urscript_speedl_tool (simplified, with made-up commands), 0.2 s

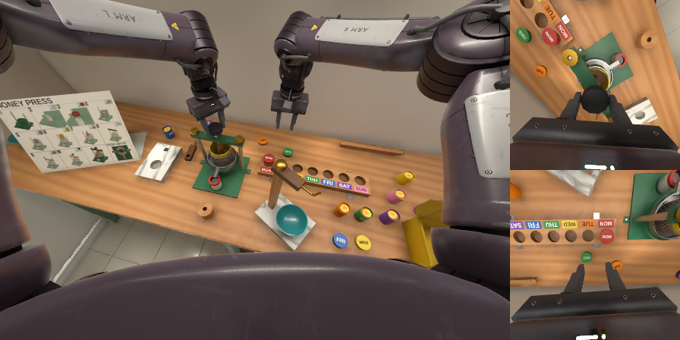R 109 433 474, 0 100 0, -99 0 17, 39. L -138 413 440, 0 100 0, -78 0 -62, 51. Base. Camera 656, 0 84 54, 100 0 0

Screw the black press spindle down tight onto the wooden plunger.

right: speedl(in_tool([0.000, 0.000, 0.000, 0.00, 0.00, 0.00]), a=5)
right: rq_move(165)
left: speedl(in_tool([0.000, 0.000, 0.000, 0.00, 0.00, 0.00]), a=5)
left: rq_move(103)
set_base([0.000, 0.000, 0.00])
